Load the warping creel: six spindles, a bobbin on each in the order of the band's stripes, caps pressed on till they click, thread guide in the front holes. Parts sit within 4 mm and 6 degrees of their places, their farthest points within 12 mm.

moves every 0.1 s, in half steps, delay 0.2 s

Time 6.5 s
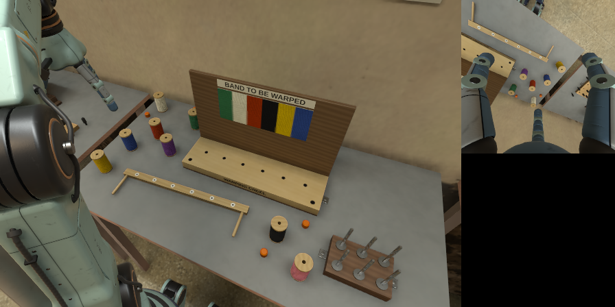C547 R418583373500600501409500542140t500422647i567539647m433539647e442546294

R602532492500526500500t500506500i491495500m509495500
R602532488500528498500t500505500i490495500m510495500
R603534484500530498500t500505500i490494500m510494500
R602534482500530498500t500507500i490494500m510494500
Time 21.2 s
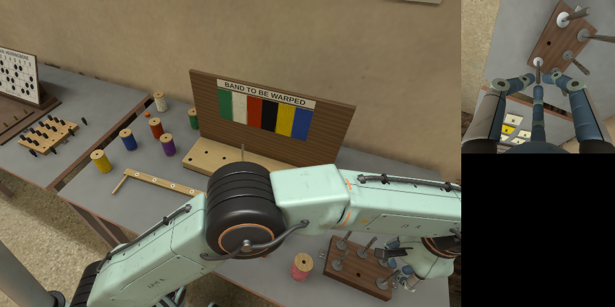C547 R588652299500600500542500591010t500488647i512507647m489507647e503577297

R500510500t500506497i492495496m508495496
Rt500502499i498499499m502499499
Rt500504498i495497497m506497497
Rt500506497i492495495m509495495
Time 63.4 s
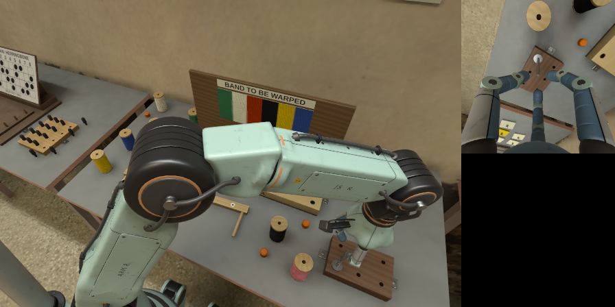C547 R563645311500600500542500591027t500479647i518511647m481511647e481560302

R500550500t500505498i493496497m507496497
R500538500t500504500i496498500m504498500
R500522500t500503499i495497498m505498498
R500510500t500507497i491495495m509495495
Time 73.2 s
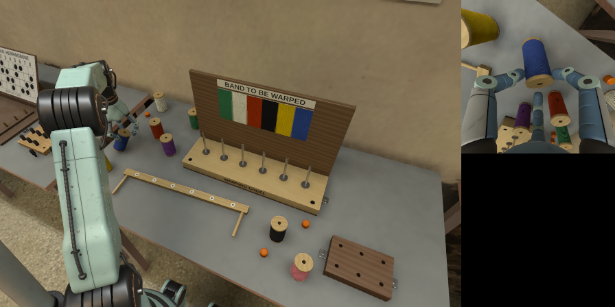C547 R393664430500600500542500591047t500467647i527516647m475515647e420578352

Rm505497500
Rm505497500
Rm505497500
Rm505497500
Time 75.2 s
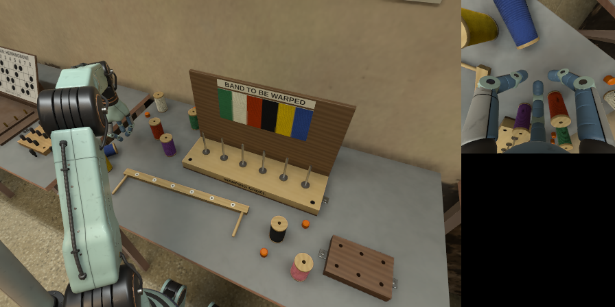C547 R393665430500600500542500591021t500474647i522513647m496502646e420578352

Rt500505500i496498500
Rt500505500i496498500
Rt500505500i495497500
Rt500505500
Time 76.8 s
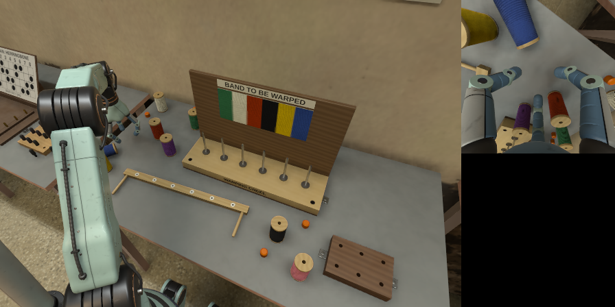C547 R393665430500600500542500591063t500460647i534520647m466520647e420578352

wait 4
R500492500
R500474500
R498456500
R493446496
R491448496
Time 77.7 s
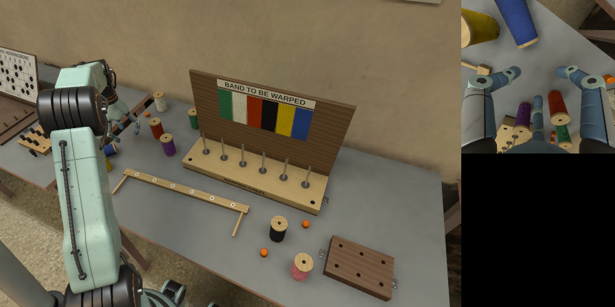C547 R393661430500600500542500591063t500460647i534520647m466520647e420576351

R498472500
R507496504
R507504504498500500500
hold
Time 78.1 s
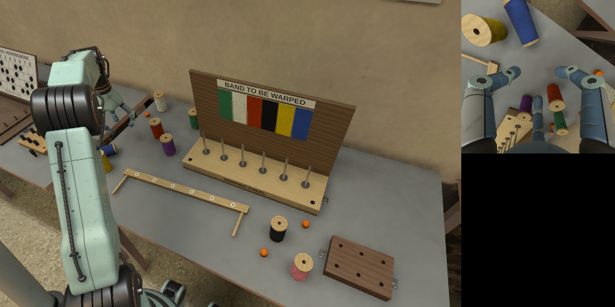C547 R392653430500600501542500591064t500460647i534520647m466520646e420575350

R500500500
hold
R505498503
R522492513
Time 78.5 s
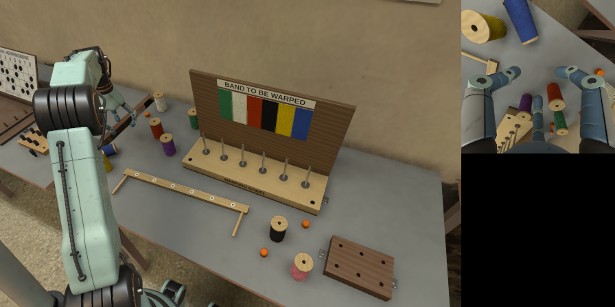C547 R393653430500600500542500591064t500460647i534520647m466520646e420576350

R542486525
R562488537
R573494543
R576506546
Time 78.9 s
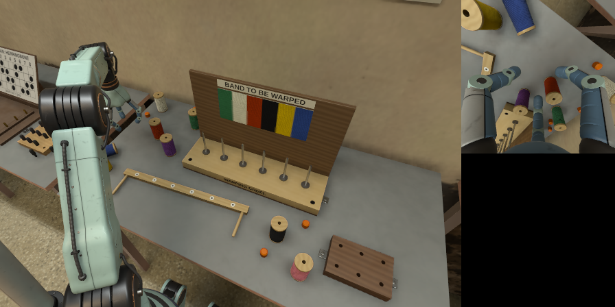C547 R403650436500600500542500591064t500460647i534520647m466520646e423578353

R571514543
R556514534
R540510524
R520504510
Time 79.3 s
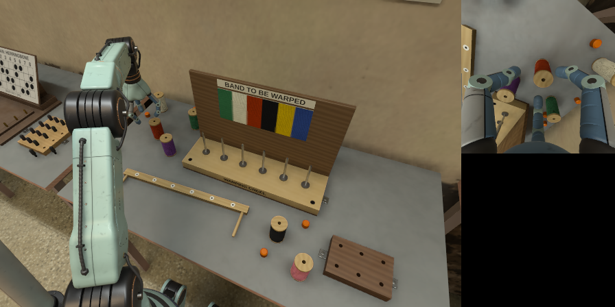C547 R416653444500600499542501591064t500460647i534520647m466520646e428585359

R506502501
hold
hold
R496520501t500501500i499499500m501499500
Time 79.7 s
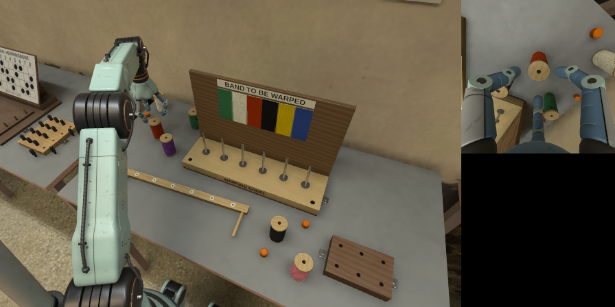C547 R418653445500600500542500591064t500460647i534520647m466520646e429586360

R494540501502500500500t500505499i494497499m505497499
R494546501t500504500i497498500m503498500
R498540500t500504499i495497499m505497499
R500530500t500500501i500500501m500500501
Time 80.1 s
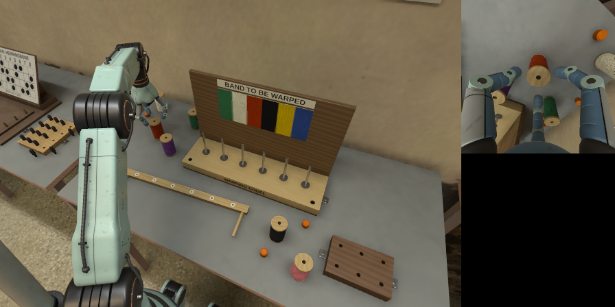C547 R417661445500600500542500591056t500464646i531518646m469518646e429587360

R500520500t500501500i501500500
hold
R500502500
hold
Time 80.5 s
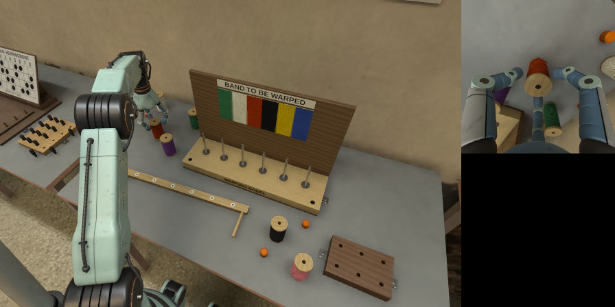C547 R417664446500600501542499591056t500465647i531518646m469518647e429588361

hold
Rt500505500i496498500m505497500
hold
Rt500505500i496498500m505497499
Rt500505500i496498500m505497499
Rt500505500i496498500m505497500
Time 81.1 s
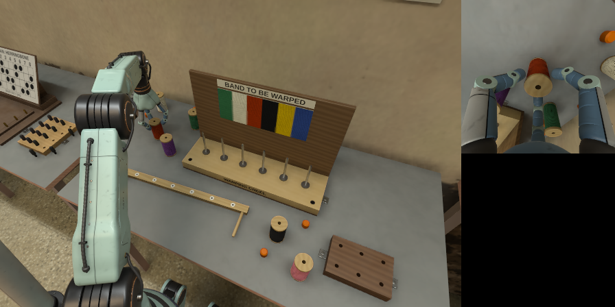C547 R417664446500600501542499591047t500469646i528516646m473516647e429588361

Rt500505500i496498500m500500501
Rt500501500i499500500m501499500
Rt500504498i495497498m507496497
Rt500507497i490494496m512493495
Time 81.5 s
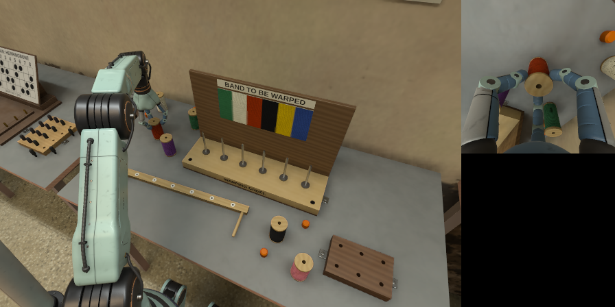C547 R417664445500600501542499591042t500473647i525515647m474515647e429588361

Rt500508497
R502496500t500509497i489493496m512493495
R502472498t500510496i488493495m513492494
R507446495i487493495m514492494
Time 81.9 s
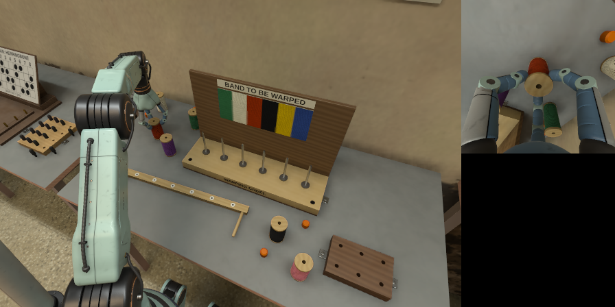C547 R418664445500600500542500591040t500473646i525514646m475514646e429588361

R521426486
R538420475
R555422462
R564430454
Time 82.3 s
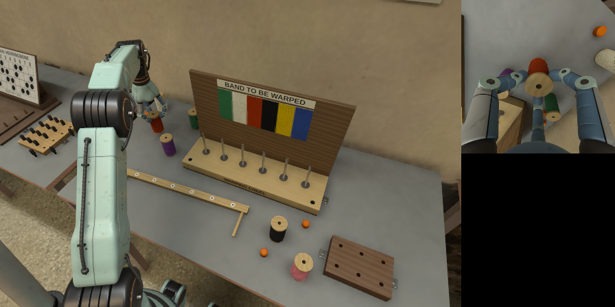C547 R422650443500600501542499591039t500473646i525514646m476514646e431581356

R567440450
R572444449
R575448450
R577454450
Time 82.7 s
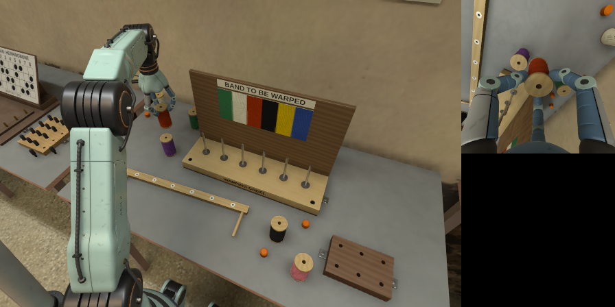C547 R437637432500600501542499591039t500473646i525514646m476514646e438569345

R579458451
R579460451
R583464454
R587468454
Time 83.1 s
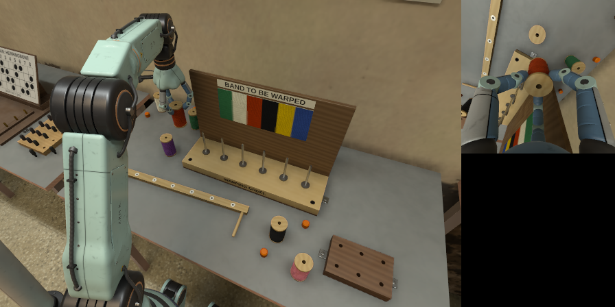C547 R453627421500600501542499591039t500473646i525514646m476514646e444562335

R588474457
R592478458
R592486458
R594492460
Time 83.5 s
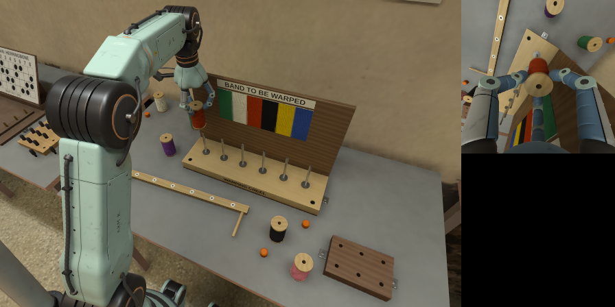C547 R475621410500600501542499591039t500473646i525514646m476514646e449559328

R595498464
R597506467
R596514471
R593518472
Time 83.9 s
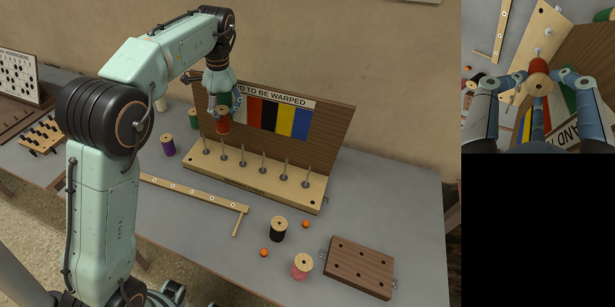C547 R496621402500600501542500591039t500473646i525514646m476514646e455559326

R576522479
R556522485
R530514492
R509504498
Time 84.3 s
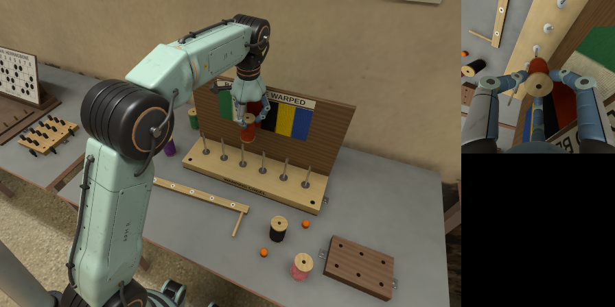C547 R510625398500600501542500591039t500473646i525514646m476514646e461561327

hold
hold
R480502498502500500500
R462504496
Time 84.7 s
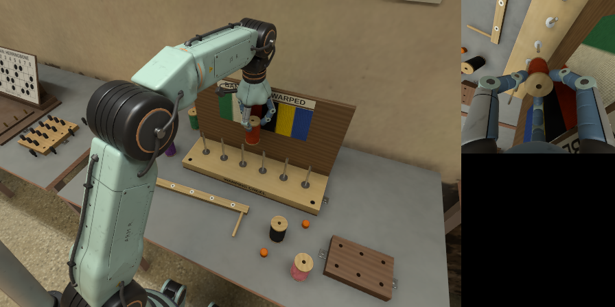C547 R511626398500600500542500591039t500473646i525514646m476514646e462562327

R460504496502500502500
R470504498
R486508499
R496508499
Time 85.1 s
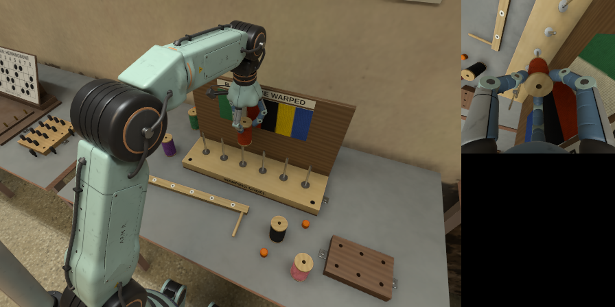C547 R504627397499600502542499591039t500473646i525514646m476514646e458559324

R500510500
R500510500
R500512500
R500514500
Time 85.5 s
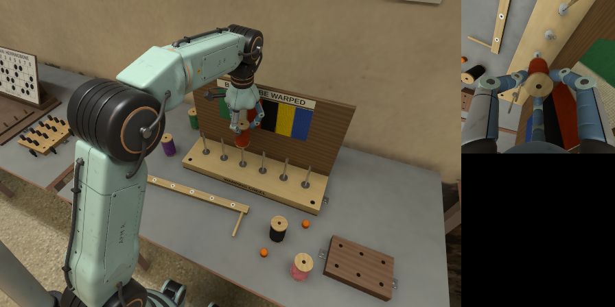C547 R503629397499600502542499591039t500473646i525514646m476514646e458559324

R500510498
hold
hold
hold
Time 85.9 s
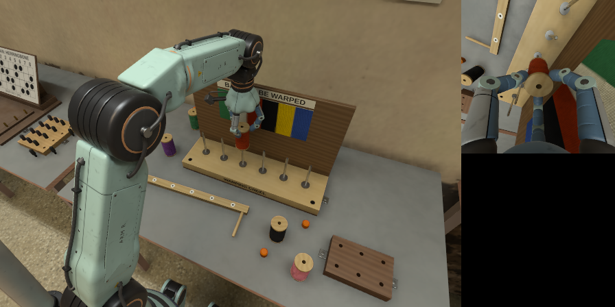C547 R503631397499600502542499591039t500473646i525514646m476514646e458559324

R500532500
R502564500
R502582500
R500586500
R498572500
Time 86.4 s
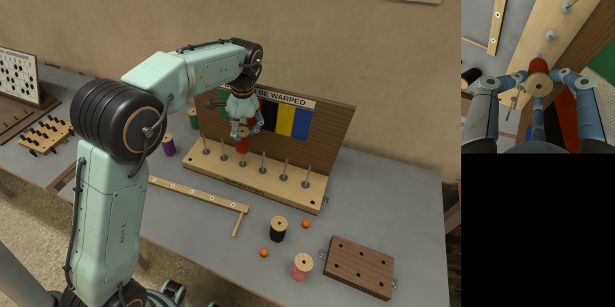C547 R504640397499600502542499591039t500473646i525514646m476514646e459560326

R500552498
R500528498
hold
hold
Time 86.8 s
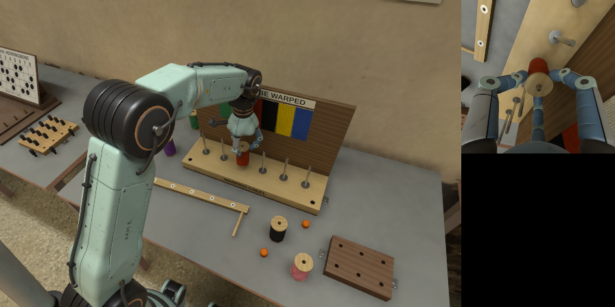C547 R504655397499600502542499591039t500473646i525514646m476514646e460562328

hold
R500502500t500507498i489495496m510494496
Rt500502499i496498499m504498499
Rt500499500i501500500m499501500
Rt500497500i503501500m497502500
Rt500495500i504502500m496502500
R500500500t500487500i510506500m490505500
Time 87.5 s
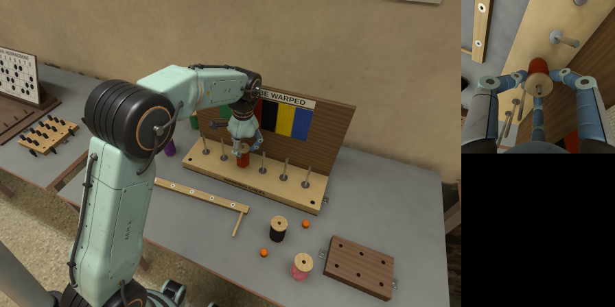C547 R504655397499600502542499591042t500472646i526515646m474515646e460562328

Rt500489500i508505500m492504500
Rt500493500m495503500
hold
hold
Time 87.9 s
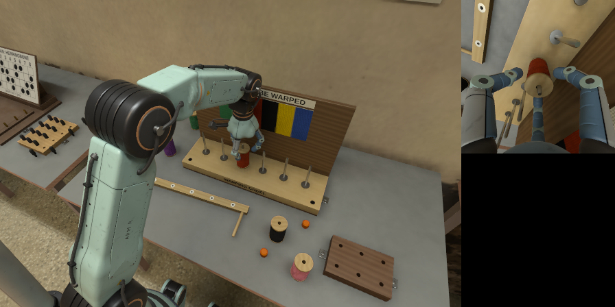C547 R504655397499600502542499591062t500460646i534520646m466519646e460562328

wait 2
R500494500
R500470500
R494444501
R464436507
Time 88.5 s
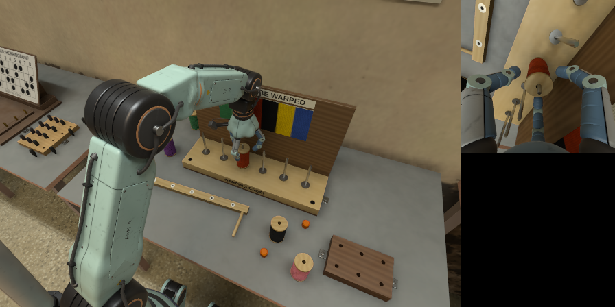C547 R504650397499600502542499591064t500460646i535520646m466520646e460561328

R430444512
R407458514
R400472512498500500500
R396484509
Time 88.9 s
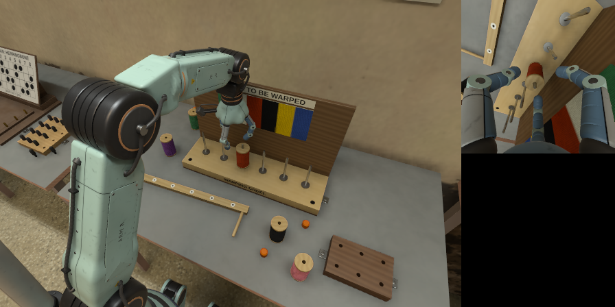C547 R491640399499600502542499591064t500460646i535520646m466520646e454557323

R394490509
R394496509
R396502507
R397504506
